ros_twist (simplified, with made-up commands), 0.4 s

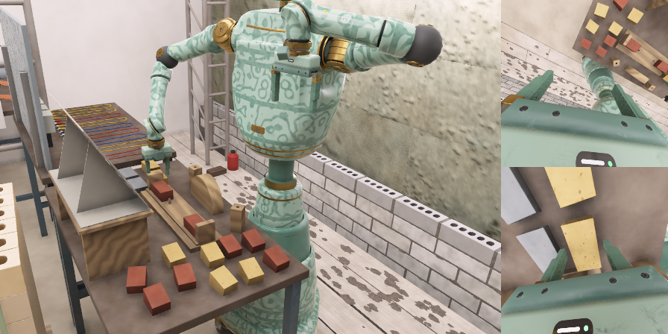R 251 -439 46, 0 0 -100, -95 32 0, 68. L 316 263 504, 1 0 -100, 0 -100 0, 110. Base. Camera 1200 895 800, -69 -60 -41, -67 75 2

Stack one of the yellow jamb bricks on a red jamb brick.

right_twist: {linear: {x: 0.002, y: -0.001, z: -0.046}, angular: {x: 0.00, y: 0.00, z: 0.00}}
right_gripper: {position: 0.043}
left_twist: {linear: {x: 0.000, y: 0.000, z: 0.000}, angular: {x: 0.00, y: 0.00, z: 0.00}}
left_gripper: {position: 0.110}
cmd_vel: {linear: {x: 0.000, y: 0.000}, angular: {z: 0.000}}
